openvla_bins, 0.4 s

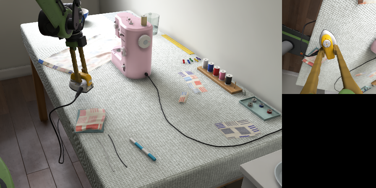R -239 -72 1334, 9 87 49, 43 -48 76, 30. Camera 753, 2 -85 -52

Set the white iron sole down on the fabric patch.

152 161 80 125 160 148 2
